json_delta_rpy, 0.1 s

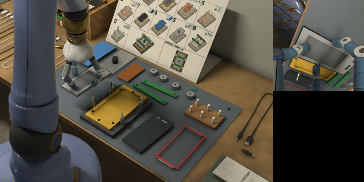R 365 181 103, -1 1 -100, 100 1 -1, 61, tips 0 -31 144, 39 16 146, -39 16 146. Base. Camera -268 -530 865, 60 47 -65, 63 -78 2

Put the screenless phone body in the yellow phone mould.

{"arm": {"position": {"x": 4.1, "y": -20.8, "z": 1.7}, "rotation": {"roll": 0.0, "pitch": -0.5, "yaw": 0.0}, "grip": 0.32}}
